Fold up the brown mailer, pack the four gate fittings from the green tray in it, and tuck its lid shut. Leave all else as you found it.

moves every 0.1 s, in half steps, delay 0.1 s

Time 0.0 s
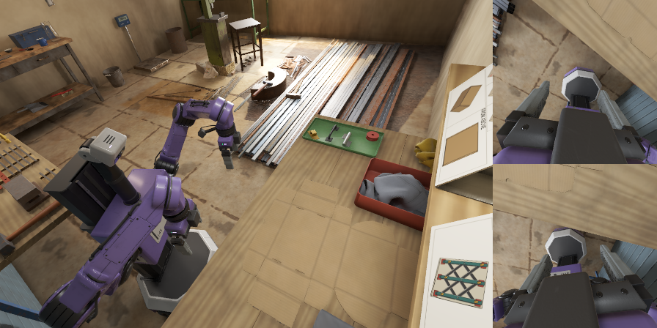C545 R442658330500600500487500401094e385639281 L469657411500600500487500401094e416635466

hold
R500498500 L500498500
R500492500e500492500 L500492500e500492500
R500482500e500482500 L500482500e500482500
R500472500e500472500 L500472500e500470502
R500462500e500462498 L500462500e500462502
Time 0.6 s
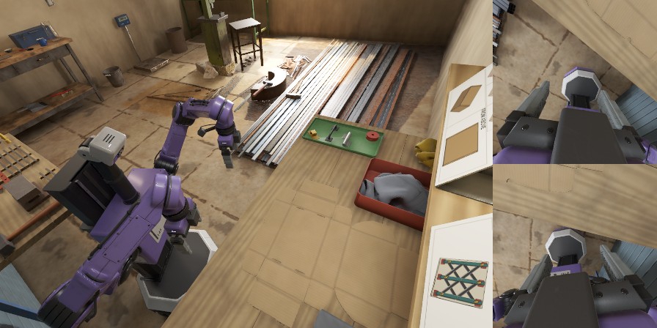C545 R443656330500600500486500401094e384637281 L469655411500600500487500401094e416634466

R500452500e500452500 L500452500e500452500
R500442500e498444502 L500442500e498446498
R498434500e497438506 L498432500e497440492
R498434500e497440506 L498434500e497440494
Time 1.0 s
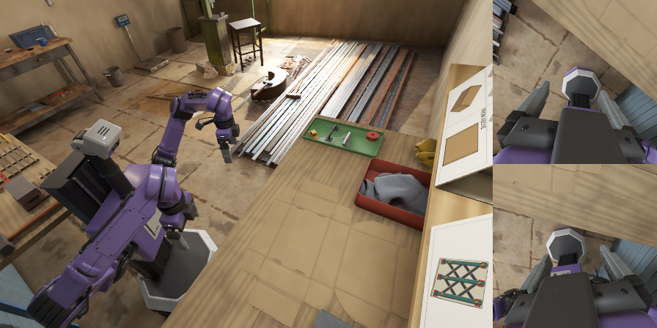C545 R443648330500600500486500401094e384630281 L469647411500600500487500401094e415627466

R500440500e498442502 L498438500e498442496
R500444500e500444500 L500446500e500444500
R500442500e500444502 L502444500e500444498
R500444500e500446500 L500446500e500446500
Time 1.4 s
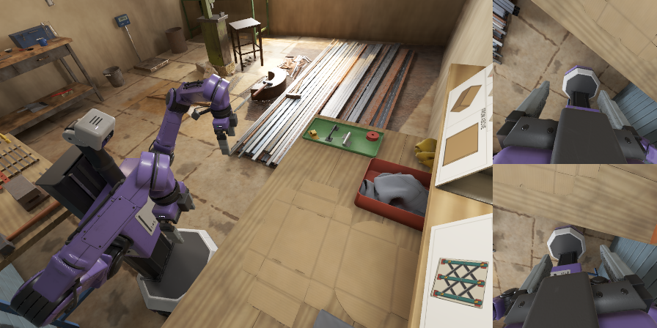C545 R443639330500600500486500401094e384620282 L469638411500600500487500401094e415617465

R500446500e500446500 L500446500e500446500
R500446500e500446500 L500446500e500446500
R500448500e500446498 L500446500e500446502
R500444500e500444500 L500444500e500444500
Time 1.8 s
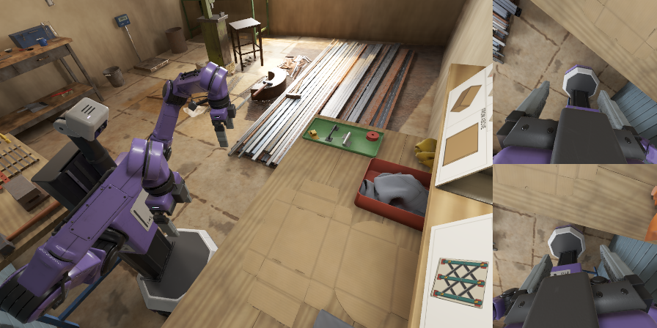C545 R443629330500600500486500401094e384611282 L469628411500600500487500401094e415608465

R500442500e500444500 L500442500e500444500
R500444500e500444500 L500444500e500444500
R498446500e500446498 L500446500e500446502
R500446500e500446500 L500446500e500446500
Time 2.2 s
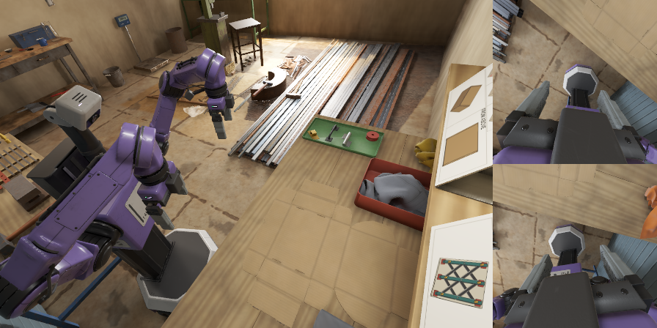C545 R443620330500600500486500401094e384602282 L469618411500600500487500401094e415599465

R500446500e500446500 L500446500e500446500
R500444500e500444502 L500444500e500446498
R500446500e500446500 L500446500e500446500
R500446500e500446500 L500446500e500446500
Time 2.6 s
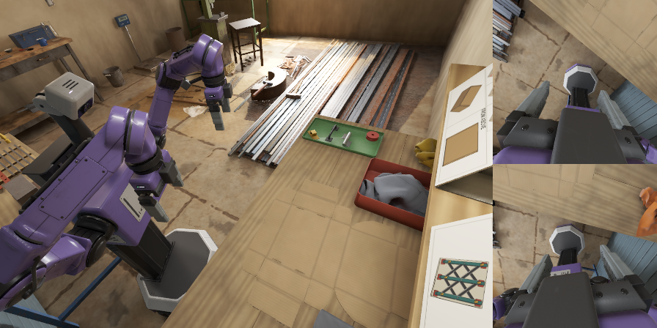C545 R443611330500600500486500401094e384593282 L469610411500600500487500401094e415590465

R500446500e500446500 L500446500e500446500
R500446500e500446500 L500446500e500446500
R498446500e500446500 L498446500e500446502
R498448502e502448498 L498448500e500446502
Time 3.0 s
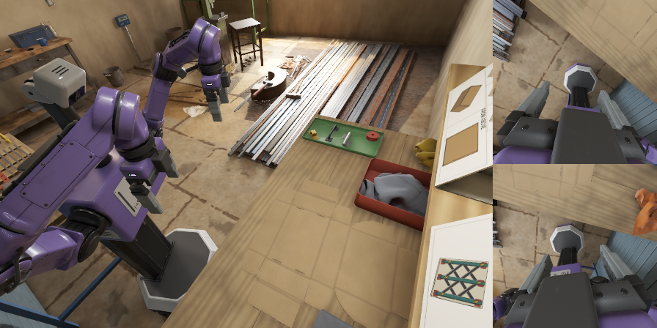C545 R443602330500600500486500401094e384584282 L469601411500600500487500401094e415581465

R498446502e500446500 L500446500e500446500
R500446500e500446500 L500446500e500446500
R500446500e500446500 L500446500e500446500
R500446500e500446500 L500446500e500446502
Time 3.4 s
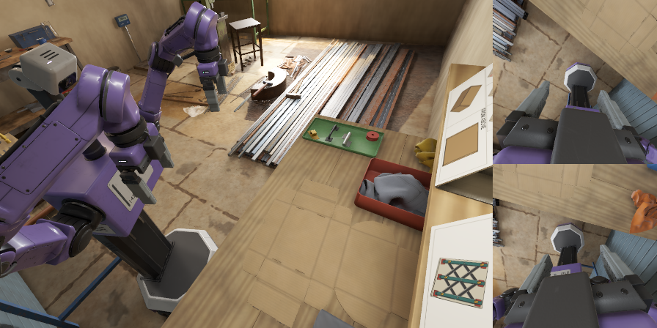C545 R442593330500600500486500401094e384576282 L469592411500600500487500401094e415572465

R500448500e502448498 L500450500e501446504
R500454500e503450494 L500456500e503450508
R500464500e503458492 L500464500e503456508
R500476500e501470494 L500474500e503470506
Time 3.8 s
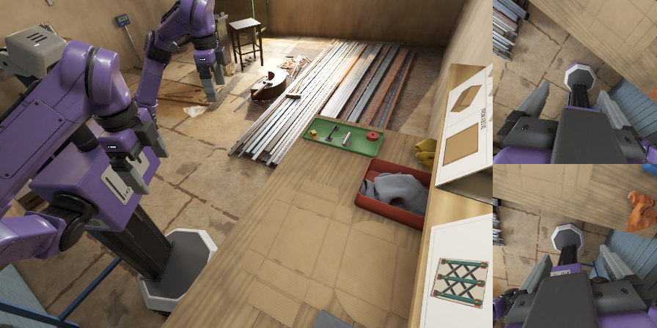C545 R442586330500600500486500401094e384567282 L469585411500600500487500401094e415564466

R500486498e502484498 L500484500
hold
R500496500
hold
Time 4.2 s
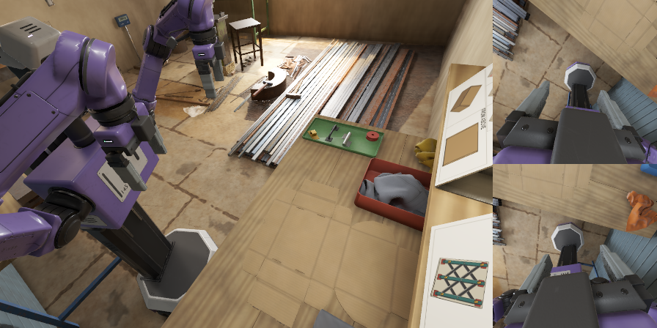C545 R442583330500600500486500401094e385563281 L469582411500600500487500401094e416560467

hold
B500500502
B501500511
B501500524
L500500504 B502500539
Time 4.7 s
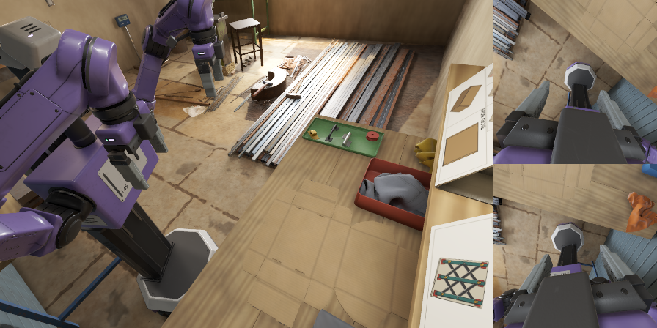C545 R444582332500600500488500401094e386563281 L469581413500600500489500401094e415560467

R503500506 B502500551
B503500562
B503500569
R500498502 L498498502 B504500573
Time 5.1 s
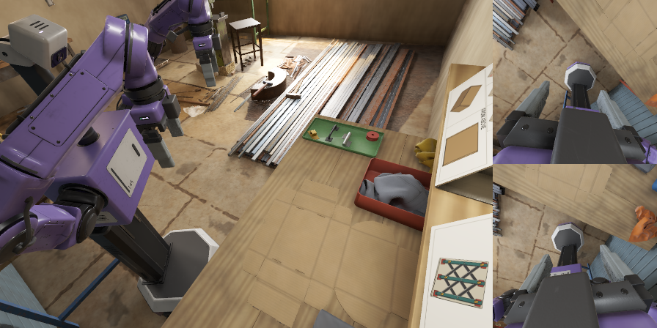C545 R452583348500600500504500400094e401563287 L464581432500600500505500400094e403560475

L498498502 B504500574
B503500573
B503500569
B503500562
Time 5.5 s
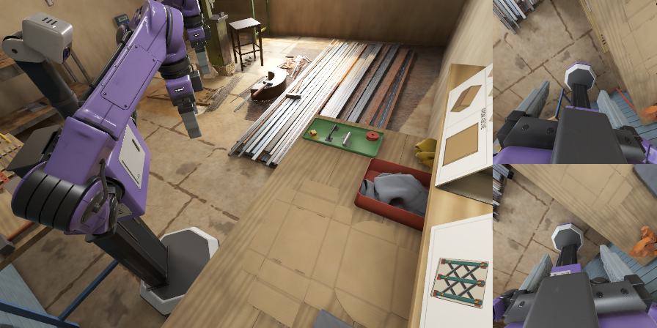C545 R460582368500600500524500403094e423563301 L455581452500600500524500403094e384560484

B503500551
L501500496 B502500539
R500500496 B501500525
B501500512
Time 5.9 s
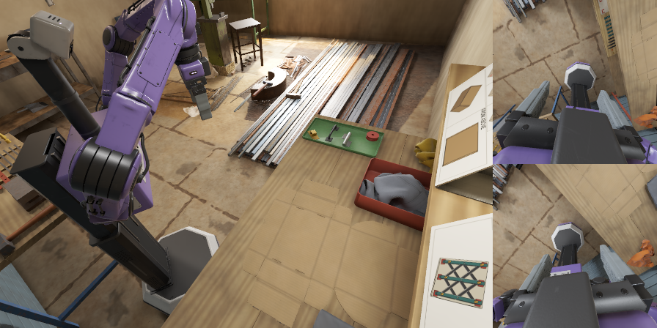C545 R462582386500600500540500408094e437563313 L443581469500600500540500408094e369560488

R499500493 L502498496 B506500505
B517500508
R506502501 L506502501 B530501516
B542501524
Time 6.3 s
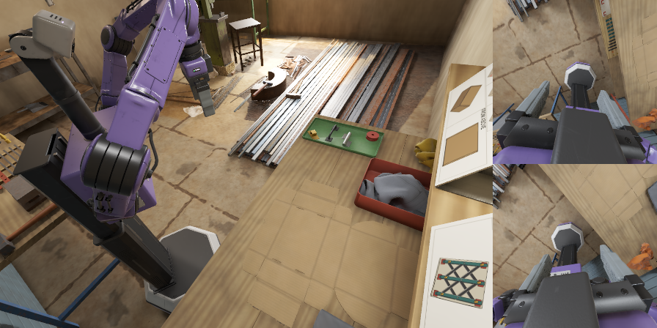C545 R465582389501600501542500409094e442563316 L444580471501600501542500409094e369560490

R512504512 B551501528
B558502531
L499500502 B562502535
B564502534
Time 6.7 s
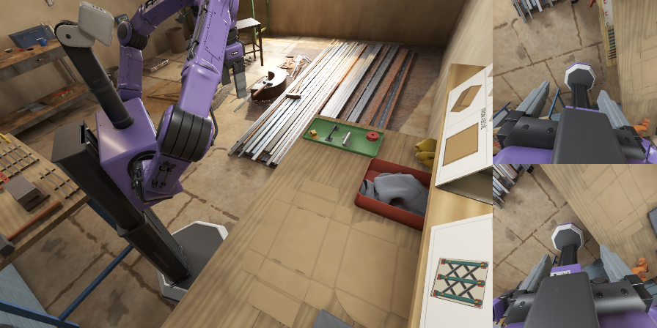C545 R486582410500600500550500413094e466563333 L458581490500600500550500413094e380560499

B562502533
B558502531
B550501527
B540501521
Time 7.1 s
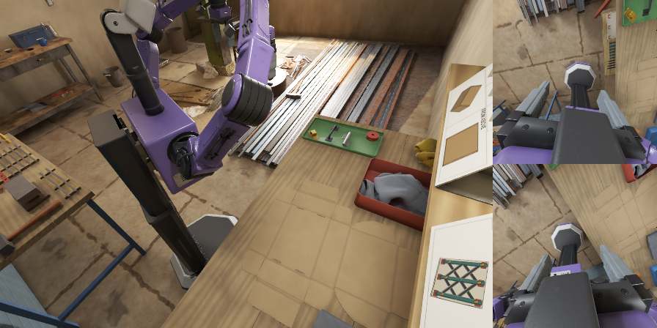C545 R507583435500600500558500419094e495563356 L471582512500600500558500419094e392560513

B528501516
R492496491 L493494492 B516500508
B505500499
B500500492
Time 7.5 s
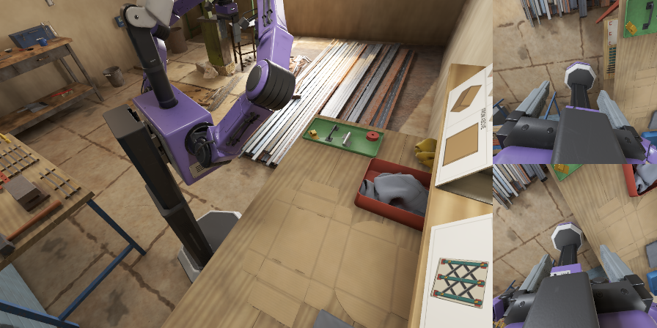C545 R514583445500600500561500421094e508563369 L475582521500600500561500421094e397560520

B500500484
B501500475
L506502502 B501500466
R504502501 B501500458
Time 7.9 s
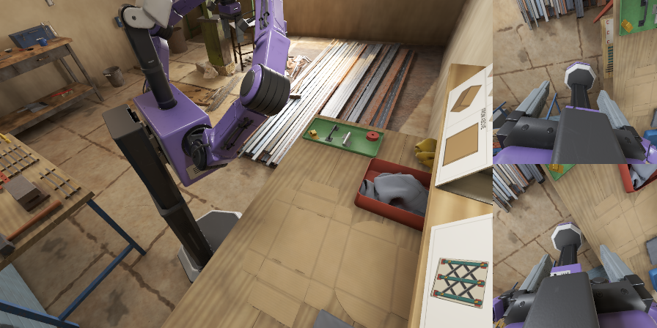C545 R515582439500600500557500418094e506563364 L480581516500600500557500418094e402560521

L502500497 B502500451
R499498494 L499498494 B503500445
B503500438
R501500498 B502500432
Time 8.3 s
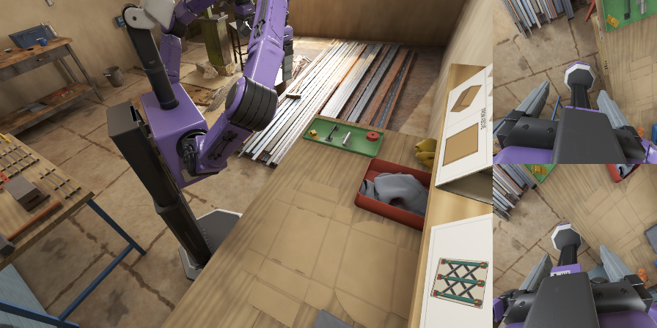C545 R517582425500600500546500411094e498563352 L493581507500600500546500411094e417560521

B503500427
B503500424
B503500421
L501500498 B503500418
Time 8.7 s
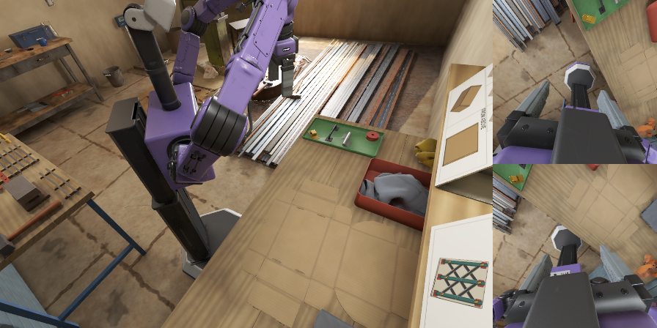C545 R517582400500600500523500403094e482563335 L513581485500600500523500403094e440560518

B504500417
B504500416
B504500416
B503500418
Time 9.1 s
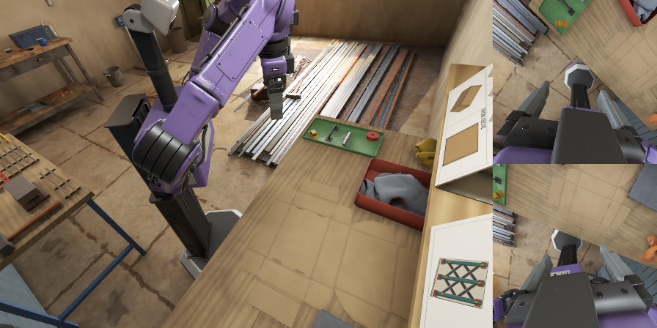C545 R510582375500600500498500400094e461563321 L528581458500600500498500400094e465560509

B503500421
B503500424
B503500427
B503500432
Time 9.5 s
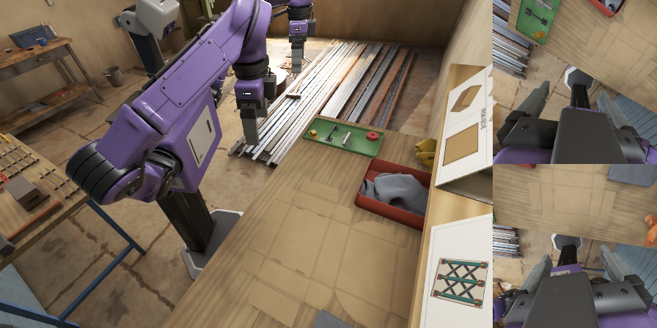C545 R498582354500600500475500403094e437563312 L534581430500600500475500403094e485560494

B503500438
B502500445
B502500452
B502500460
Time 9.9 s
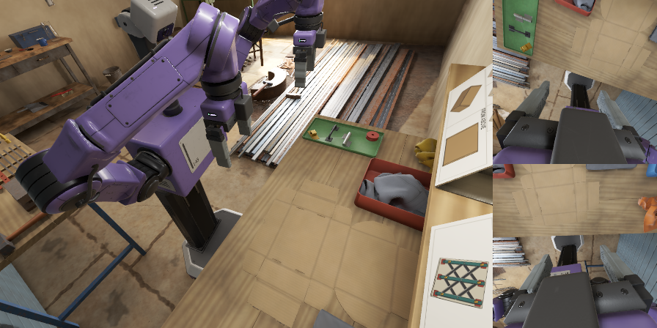C545 R486582339500600500458500409094e418563310 L535581409500600500458500409094e499560479

L500500504 B502500467
R504500503 B501500475
B501500484
B500500493
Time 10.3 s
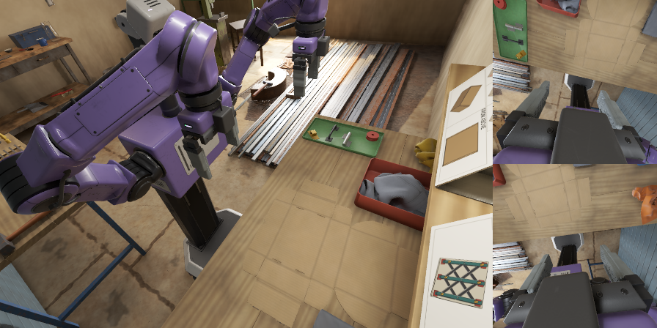C545 R479582333500600500450500413094e407563310 L534581398500600500450500413094e505560470

hold
hold
hold
L500500500
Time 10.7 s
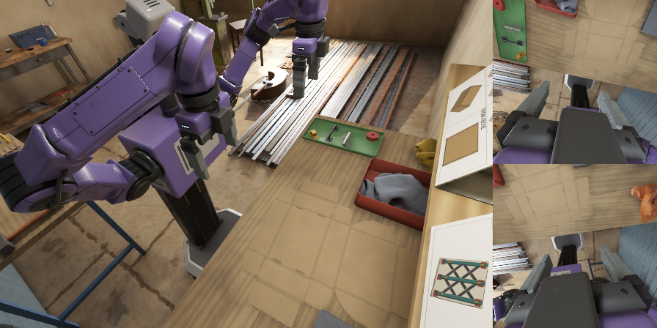C545 R478582333500600500449500414094e406563310 L534581397500600500449500414094e506560469

hold
hold
hold
R516542504 L499544505500500500491
R534586506499500498500 L497588511500500500481
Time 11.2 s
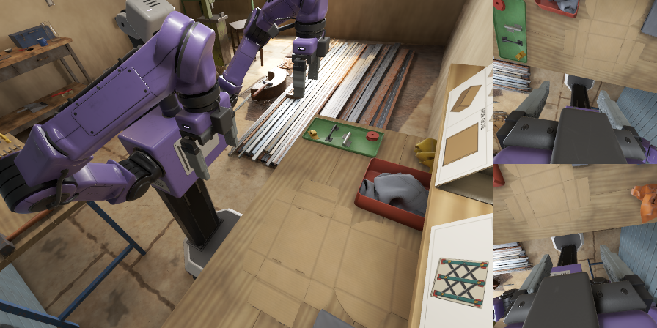C545 R478582333500600500449500414094e406563310 L534581397500600500449500414094e506560469

R548622507e536556450 L498624513e546550556
R555634508498498497500e541560451 L499634514500500500491e548556555
R556636509e544562456 L499636514e546560552
R552636510500498496500e544560463 L496636516500498500490e540558546
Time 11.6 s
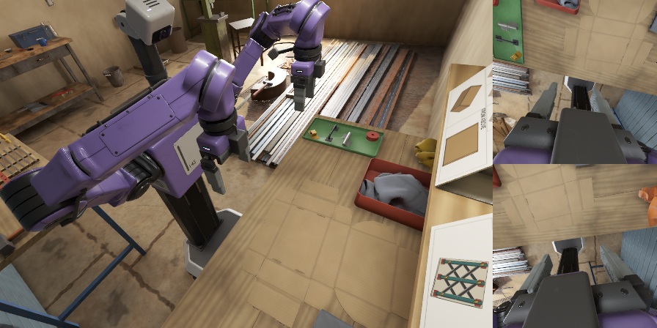C545 R484596334500600500449500414094e411570304 L534595399500600500450500414066e512566477

R550634511500500496500e545558470 L494634517e537558541
R550634511500500496500e547558473 L494636517498498501491e534558536
R553636509498500497500e550558478 L496636516e532558532
R553636509498498497500e550558483 L497636515500500500491e529558527
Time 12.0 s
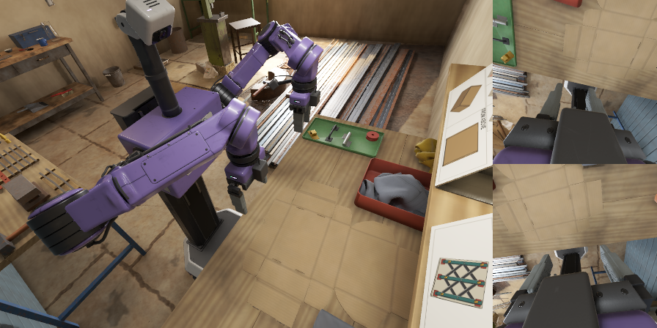C545 R493621336502600499450500414094e419579299 L533620402500600500450500413047e518576484

R553636509497498495500e551558489 L496636516500500500500e526558522
R552636510e552560493 L496636516500500500490e526558517
R552636510e554562497 L496636516e523558517
R553636511500500496497e556564500 L496636516500500500491e523556512
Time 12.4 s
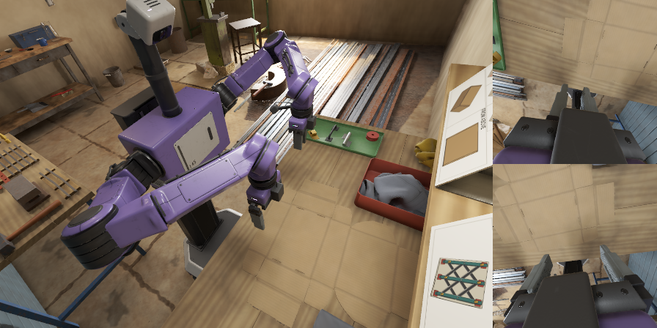C545 R502643337503600497450499413094e427589297 L533643404500600500451500413028e523585488

R554638510e556566505 L496636516e521556509
R553638509499498494500e556568509 L496636516500500500491e520556507
R553636509e554570513 L496636516e520556502
R551634508e552570518 L496634516498498501490e518554499
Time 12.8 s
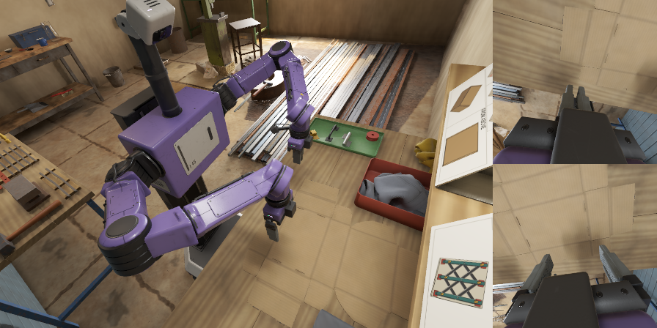C545 R511666339505600497451500413091e437599297 L532666407500600501451501413010e527594489

R549624509498500497500e550568522 L495624515e516550495
R543612507498500497500e542562522 L496610514e512542493
R533584504 L497582511499500498500e509534492
R522558501498500497500 L498556508e506522494
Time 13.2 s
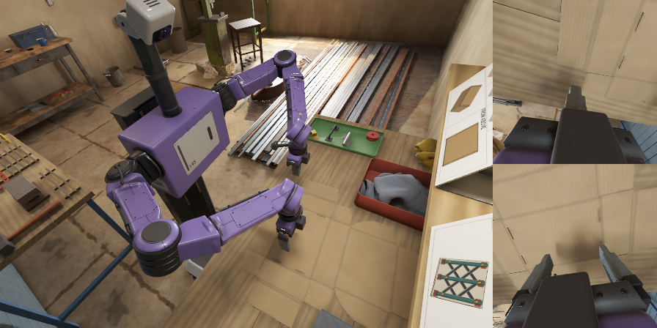C545 R519687340506600496451500413091e446610301 L532687409499600500451500413000e530603488

R512530500 L498530504e503516498
R505516501 L498516501
R503506501
hold
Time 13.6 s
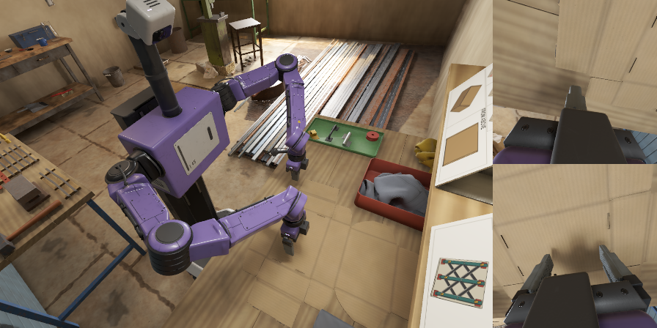C545 R522694340507600496451500413091e448615303 L531694410500600500451500413000e531606487

hold
hold
R493522492502498499500 L494512497
R488542486502496499500 L488526491500498500500
R488548486 L484536488
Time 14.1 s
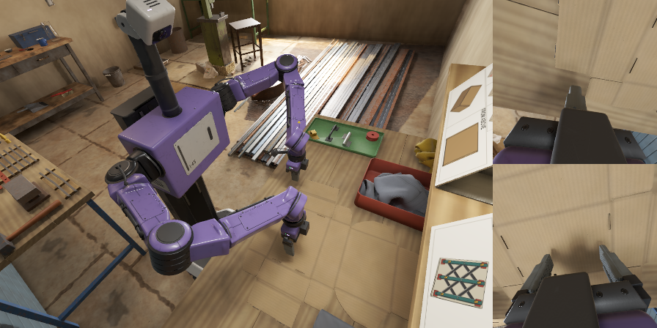C545 R522695340508600496451500413091e448615302 L531695410500600500451500413000e531606487

R492538491 L483536487500496500500
R497526495 L485532490
R499516498 L492526493
R500514500 L494520494
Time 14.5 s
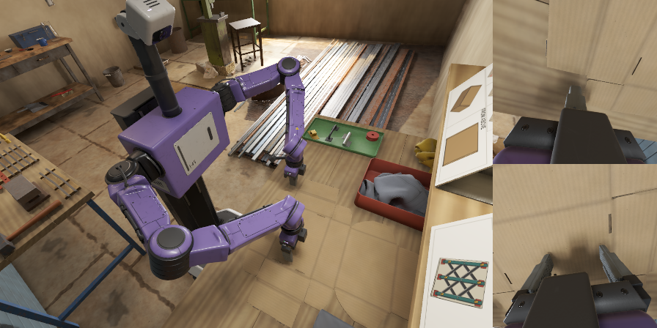C545 R520702338508600496453501412091e447618302 L529701408500600500453500412000e532608483

R500514500e500514500 L497514495
R500518500 L496510493
R500524500 L496506493
L497502490
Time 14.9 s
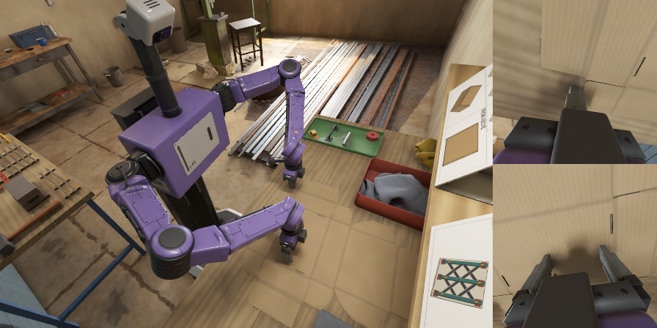C545 R520703338508600496453500412091e448619302 L528704407500600500453500412000e533609481

L498502489
L499496491
L500488493
L500476493
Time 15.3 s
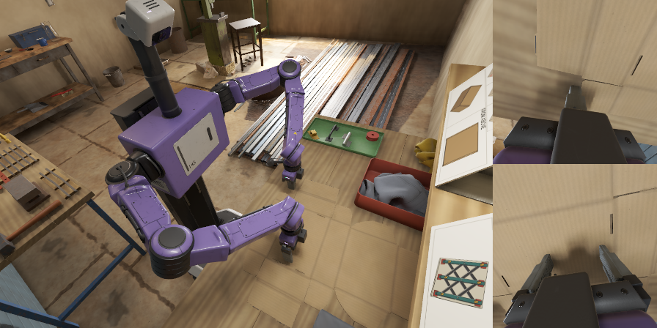C545 R520703338508600496453500412091e448620302 L527704406500600500453500412000e533609480

L498464489
L494456482
R500524500 L491450475e499478494
L485448465
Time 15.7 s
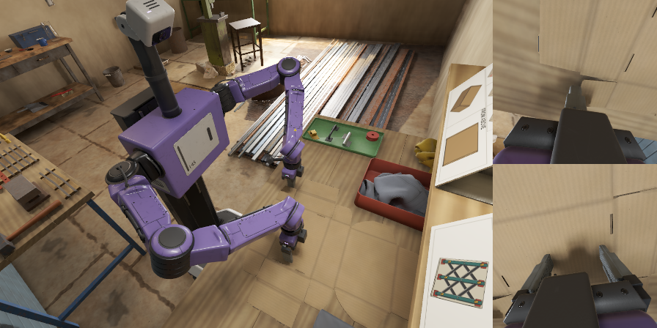C545 R520703338508600496453500412091e448620302 L526698405500600500453500412000e533606480

L479446452
L470456436
L462468422e505478433
L458486411e505488412
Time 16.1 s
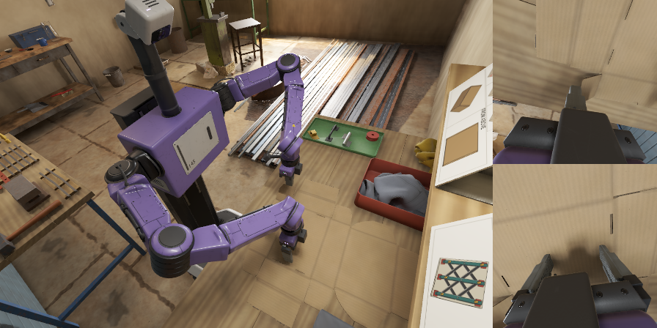C545 R520703338508600496453500412091e448619302 L523689400500600501453501412000e533601475

L454506404e503498401
L455532406e501512393
L460556415e500526399
L470572432e499538413
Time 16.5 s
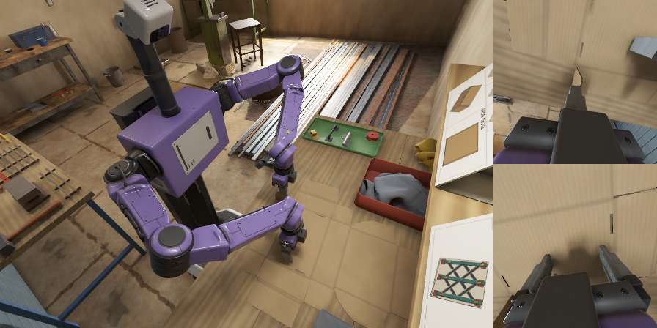C545 R520703338508600496453500412091e448619302 L515686385500600500453500412000e533599460

L481580451e498542432
L493574472e498540453
L494552482
L501506495
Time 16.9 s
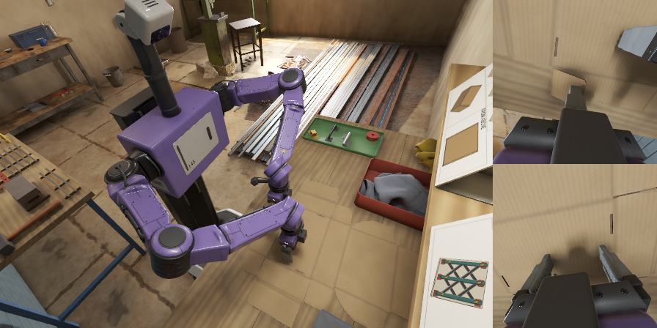C545 R520703338508600496453500412091e448619302 L511696376500600500453500412000e533605448

L506466506
L515436519e500462537
L520426530e501458555
L526432541e502466564
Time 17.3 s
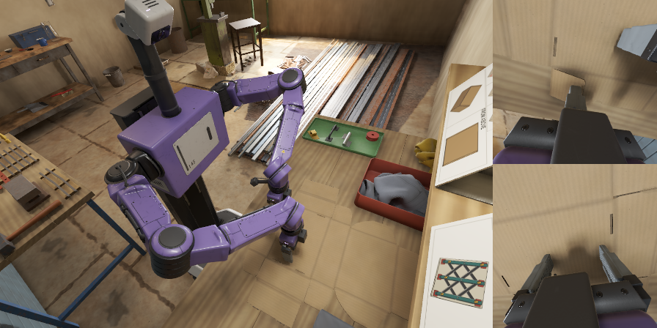C545 R520703338508600496453500412091e448619302 L511695377500600500453500412000e533603449

L532444551e501472573
L537456560e499480579
L545466562e498488582
L574480552
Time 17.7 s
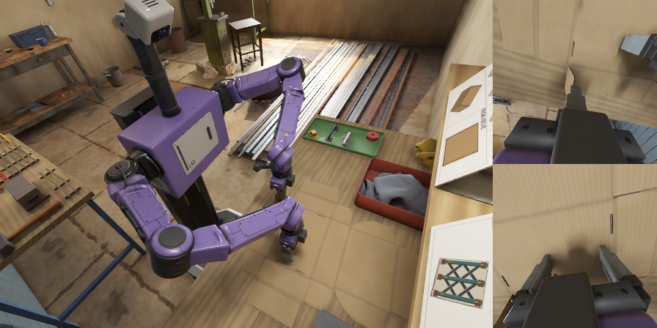C545 R520703338508600496453500412091e448619302 L514685383500600499453500412000e533598460

L605494539
L630512518e505526532
L642524502e508534507
L643536487e511540482
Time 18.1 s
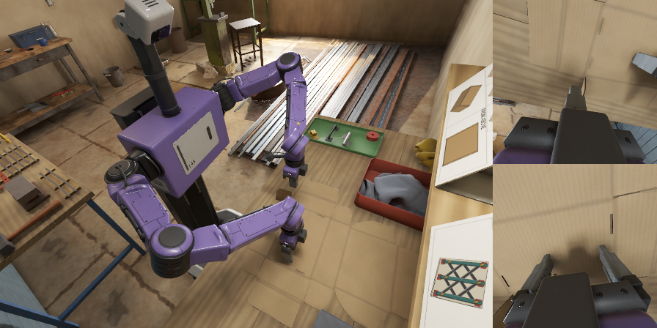C545 R520703338508600496453500412091e448619302 L529682391500600499453500412000e533599471

L639544478e511542464
L638548471e511546450
L635550471e508548442
L626546471e505548440
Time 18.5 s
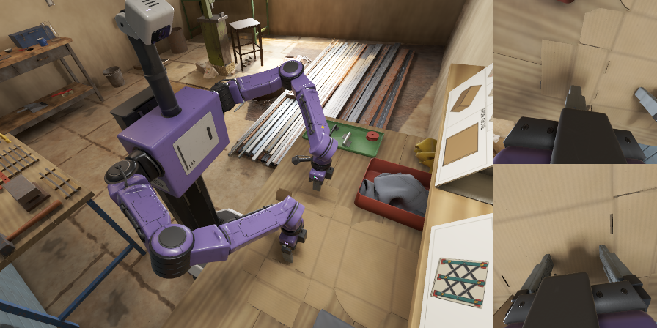C545 R520703338508600496453500412091e448619302 L552688389499600500453500412000e535606466

L610542474e502548439
L585532479
L558524485
L535514489
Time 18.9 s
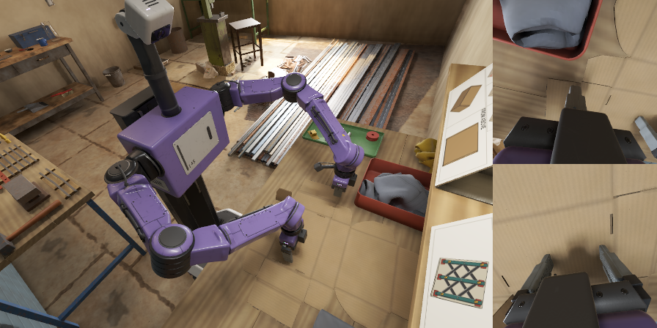C545 R520703338508600496453500412091e448619302 L570694385499600500453500412000e535614456

L519510494
hold
hold
hold
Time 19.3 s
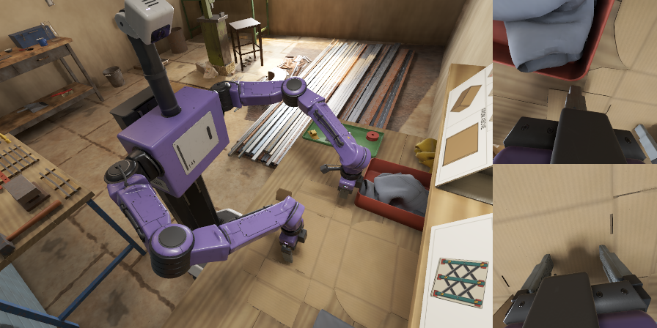C545 R520703338508600496453500412091e448619302 L574696384500600500453500412000e535616453

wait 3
L504506495
L506506494
hold
hold
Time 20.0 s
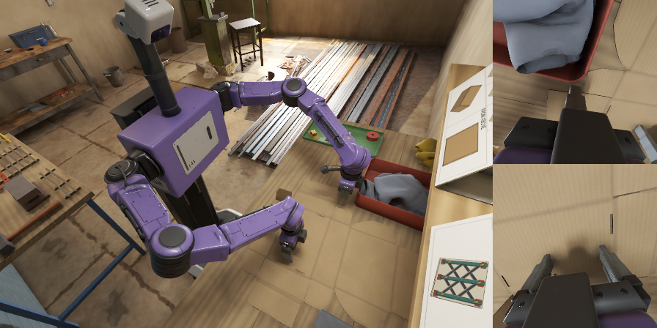C545 R520703338508600496453500412091e448619302 L575696384500600500453500412000e535616453

hold
L502524496
L503544494
L502550492
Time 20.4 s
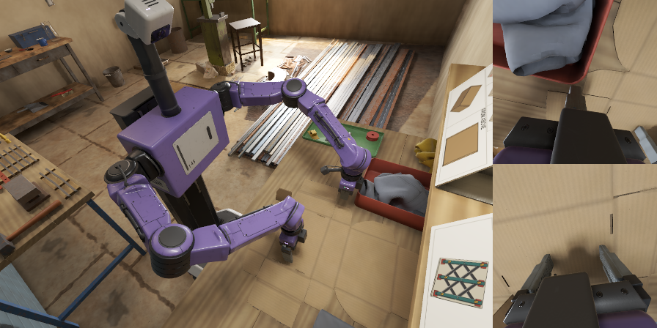C545 R520703338508600496453500412091e448619302 L575697383500600500453500412000e535616452

L502540492
L500526493
L499518494
L500512493
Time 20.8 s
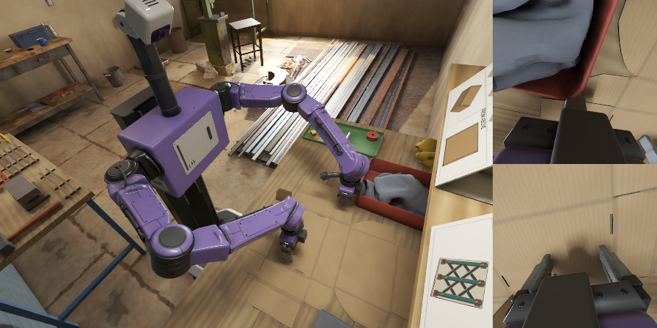C545 R520703338508600496453500412091e448619302 L574704382500600500453500412000e534619450

L499510491
L498508489
L497506488
L497502488
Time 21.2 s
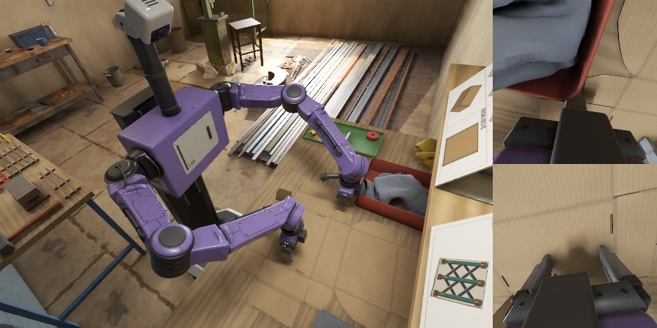C545 R520703338508600496453500412091e448619302 L574704382500600500453500412000e534620449

L498494489
L499480491
L498466489e502486503
L494456482
